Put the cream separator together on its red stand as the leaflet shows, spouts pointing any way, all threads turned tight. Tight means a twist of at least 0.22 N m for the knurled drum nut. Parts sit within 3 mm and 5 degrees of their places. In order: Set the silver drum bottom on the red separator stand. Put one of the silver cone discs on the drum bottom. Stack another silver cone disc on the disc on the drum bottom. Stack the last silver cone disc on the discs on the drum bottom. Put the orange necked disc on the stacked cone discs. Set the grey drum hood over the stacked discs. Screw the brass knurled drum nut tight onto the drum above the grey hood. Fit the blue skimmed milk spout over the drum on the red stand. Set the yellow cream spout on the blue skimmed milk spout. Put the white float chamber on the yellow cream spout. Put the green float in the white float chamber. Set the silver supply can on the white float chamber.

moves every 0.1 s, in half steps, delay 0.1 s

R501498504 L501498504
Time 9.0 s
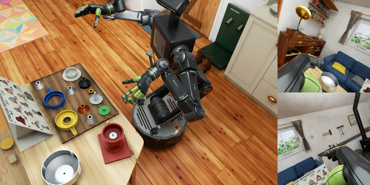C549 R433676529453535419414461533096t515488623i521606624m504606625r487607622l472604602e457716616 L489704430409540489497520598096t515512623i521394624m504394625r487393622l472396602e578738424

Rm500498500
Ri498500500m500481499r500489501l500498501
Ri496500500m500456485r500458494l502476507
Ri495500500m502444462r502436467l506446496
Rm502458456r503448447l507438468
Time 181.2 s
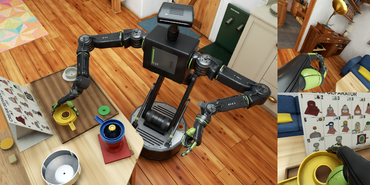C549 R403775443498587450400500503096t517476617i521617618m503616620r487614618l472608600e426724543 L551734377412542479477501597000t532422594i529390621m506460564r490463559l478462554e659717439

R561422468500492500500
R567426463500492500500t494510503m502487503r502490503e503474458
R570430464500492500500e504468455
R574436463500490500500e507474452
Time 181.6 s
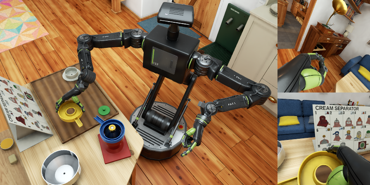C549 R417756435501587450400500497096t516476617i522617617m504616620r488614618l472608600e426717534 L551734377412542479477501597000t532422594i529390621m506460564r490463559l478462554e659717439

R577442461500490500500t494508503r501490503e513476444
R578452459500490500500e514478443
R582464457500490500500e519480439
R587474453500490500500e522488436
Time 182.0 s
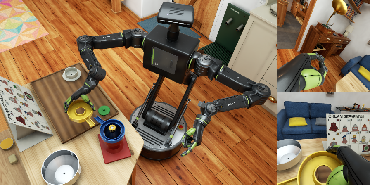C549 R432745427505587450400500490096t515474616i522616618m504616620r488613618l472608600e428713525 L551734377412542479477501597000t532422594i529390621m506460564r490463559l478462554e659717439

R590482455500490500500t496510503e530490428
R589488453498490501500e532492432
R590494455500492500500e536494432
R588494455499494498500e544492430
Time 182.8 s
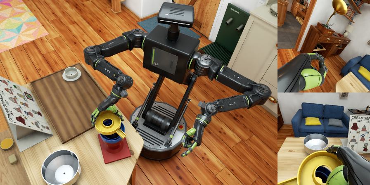C549 R470741407510587451402499479096t516475617i522616618m504616620r488613618l472608600e443710496 L552734377412542478477501597000t532422594i529390621m506460564r490463559l478462554e659717439

hold
R500496504
hold
R500500504
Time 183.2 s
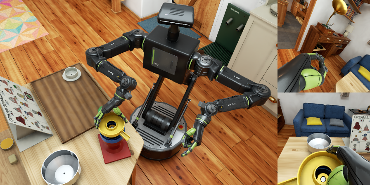C549 R473742405510587451402499478096t516475617i522617618m504615621r488613618l472608600e446710494 L552734377412542479477501597000t532422594i529390621m506460564r490463559l478462554e659717439

R500516504497500499500
R500530506497500497500
R498532507
R498528505
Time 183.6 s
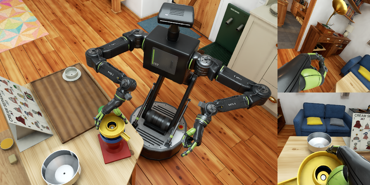C549 R473745406511586450402500478096t516475617i522617618m504615621r488613618l472608600e445712495 L552734377412542479477501597000t532422594i529390621m506460564r490463559l478462554e659717439

R500520504
R501514504
R501510502
R499510503
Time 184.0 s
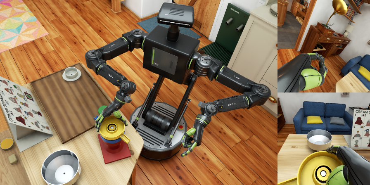C549 R473751406511586450402500478096t516475617i522617618m504615621r488613618l472608600e444715495 L552734377412542479477501597000t532422594i529390621m506460564r490463559l478462554e659717439

hold
R499500503
hold
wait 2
Rt501509504i499486505m501490502r501492503
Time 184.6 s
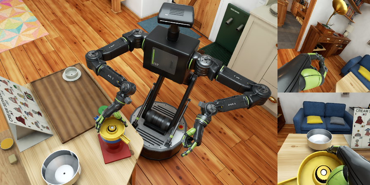C549 R473752406511586450402500478096t516475617i522617618m504615621r488613618l472608600e444716495 L552734377412542479477501597000t532422594i529390621m506460564r490463559l478462554e659717439

Rt498502501i500495502m500497501r500497501
Rt498499499i500501499m500501499r500501499l500501499
Rt498498498i500503498m500503498r500504497l500503498
Rt503495496i500504497m500505496r500504497l500505496
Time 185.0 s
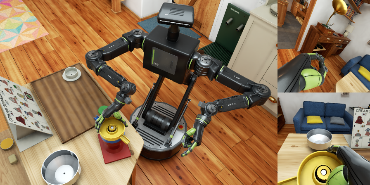C549 R473752406511586450402500478096t518473616i522619617m504617620r488615617l472608600e444716495 L552734377412542479477501597000t532422594i529390621m506460564r490463559l478462554e659717439

Rt497492492i499509492m500510491r500513490l499511490
Rt496493492
Rt496498496i499504496m500505495r500508494
R499496503t499501501
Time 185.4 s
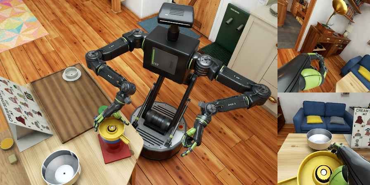C549 R473752406511586450402500478096t515465608i521627609m504627611r488627608l472616593e444716495 L552734377412542479477501597000t532422594i529390621m506460564r490463559l478462554e659717439

R499482503t500502502l499504496
R499466503i500499501m500500501
R501456504l499504496e502470499
R501456504l499503496e502474499
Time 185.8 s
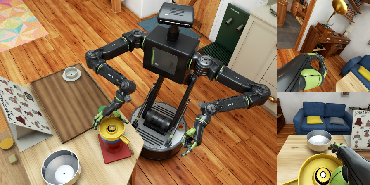C549 R473748406511586450402500478096t515467609i521626610m504627611r488628608l471619590e444715495 L552734377412542479477501597000t532422594i529390621m506460564r490463559l478462554e659717439

R499470503e502484499
hold
hold
hold
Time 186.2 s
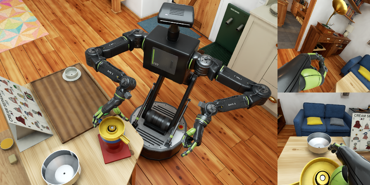C549 R473743406511586450402500478096t515467609i521626610m504627612r488628608l471620590e445711495 L552734377412542479477501597000t532422594i529390621m506460564r490463559l478462554e659717439

hold
hold
hold
R500500504
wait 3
R479496519500504500500t500507506i500488509m500487509r500487509l501488510
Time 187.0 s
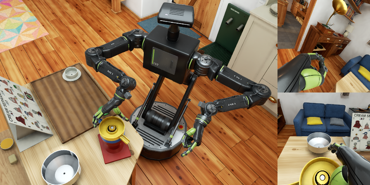C549 R473743406511586450402500478096t515467609i521626610m504627612r488628608l471620590e445711495 L552734377412542479477501597000t532422594i529390621m506460564r490463559l478462554e659717439

R459496537500510500500t500512509
R439498554500516500500t500512508i500487509m500487509r500487509l501494506
R428498564500520500500r500496503l500498501
R425498572500522500500t500504502i500494503m500495503r500496503e463498559
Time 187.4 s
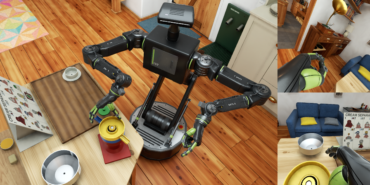C549 R463743415507586449401500487096t515478618i521613620m504614622r488614617l473607600e440711501 L552734377412542479477501597000t532422594i529390621m506460564r490463559l478462554e659717439

R426500574500522500500t500503502r500496502l499500500e463498566
R426502576500522500500t500504502i500499500m500499500e468502566
R427506578502522499500t500502500i500495502m500497501e472502567
R428506579502522499500t500499499i500500501m500499500
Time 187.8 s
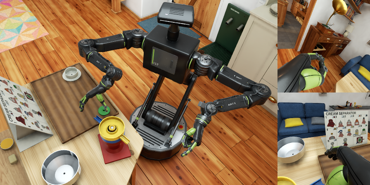C549 R444744432497586449400500506096t515483620i521609622m504610623r488610620l472605602e430712519 L552734377412542479477501597000t532422594i529390621m506460564r490463559l478462554e659717439

R430508581500522500500t500505501i501500500
R433510582500522500500t500515504i500496500m500497500
R436512583503522501500t500525505i500490502m500494501
R438514584503522501500t500521504i499491502e489504577
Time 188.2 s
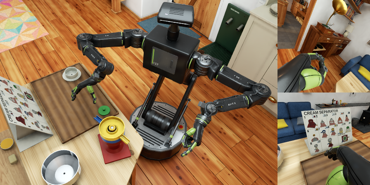C549 R431746448490586450402500520096t515492623i521605623m504607624r488610620l472605602e427714532 L552734377412542479477501597000t532422594i529390621m506460564r490463559l478462554e659717439

R441516585500522500500t500488498i500506499m500504500e493502582
R444518588500520500500i500509498
R447520589502518499500m500505499
R449520590500518500500
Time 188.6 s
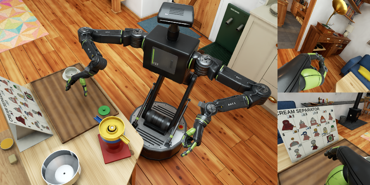C549 R418750467482586453406500535096t515488623i521608623m504609624r488610620l472606601e425715549 L551734377412542479477501597000t532422594i529390621m506460564r490463559l478462554e659717439

R451522590500518500500
R452522592500518500500
R454524593502520499500
R458524591502520499500
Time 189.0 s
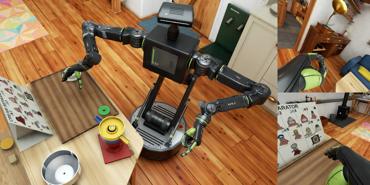C549 R407755487476586455412500548096t515484621i521609623m504609624r488610620l472606601e428717568 L551734378412542479477501597000t532422594i529390621m506460564r490463559l478462554e659717439

R461526592500518500500
R461528594500516500500
R464528595500516500500
R468528596500516500500
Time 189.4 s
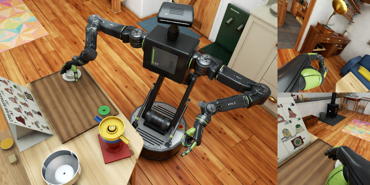C549 R398761507471586459419500559096t515484621i521609623m504609624r488610620l472606601e435716585 L551734378412542479477501597000t532422594i529390621m506460564r490463559l478462554e659717439

R472530594500516500500e543494563
R473530596503514501500e547496559
R475532596502514499500
R476540589500514500500
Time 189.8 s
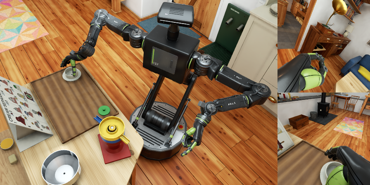C549 R391768528466587463426500567096t515484621i521609623m504609624r488610620l472606601e445714599 L551733378412542479477501597000t532422594i529390621m506460564r490463559l478462554e659717439

R478548577500512500500
R484548553500508500500
R492544529
R498526511
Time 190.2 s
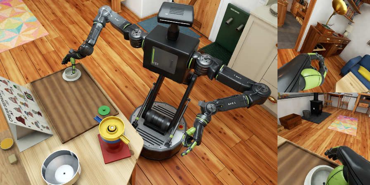C549 R387779543464587465431500572096t515484621i521609623m504609624r488610620l472606601e452712606 L552733378412542478477501597000t532422594i529390621m506460564r490463559l478462554e659717439

R501508502
hold
hold
R499498498
R499498498500502500500
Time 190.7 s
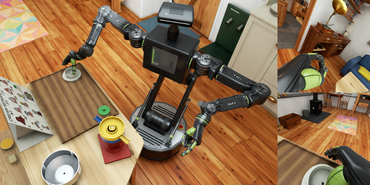C549 R387781544464587466431500573096t515484621i521609623m504609624r488610620l472606601e451712606 L551733378412542478477501597000t532422594i529390621m506460564r490463559l478462554e659717439

R501506497
R506518498501502502500
R508528499
R506530498
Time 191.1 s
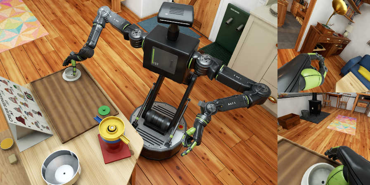C549 R388784544463586466432500573096t515484621i521609623m504609624r488610620l472606601e450712605 L551733378412542478477501597000t532422594i529390621m506460564r490463559l478462554e659717439

R502526499t500506502i500495502m500495501r500496502l500495503
R502520499
R502512499t500505502i500496502m500496502
Ri500498501m500496501r500494500l500496502
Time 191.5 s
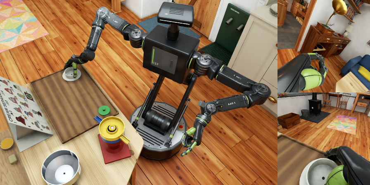C549 R388789544463586466432499573096t515489623i521605624m504605624r488606621l472601604e448712603 L551733378412542478477501597000t532422594i529390621m506460564r490463559l478462554e659717439

Rm500494501l500496502
Rt500497499i500497501m500495500r500495500
Ri500494501m500495500r500494500l500498501
Ri500494500m500496500r500494500l500498501
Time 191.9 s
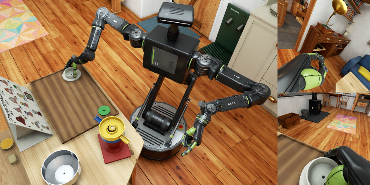C549 R388789544463586466432499573096t515488623i521602625m504599625r488600621l472597606e448713603 L551733378412542478477501597000t532422594i529390621m506460564r490463559l478462554e659717439

Rm500495500r500495500l500497501
R499498498i500497500m500495500r500494500l500496502
Ri500495500m500495500r500494500
Rm500495500r500495500l500492502
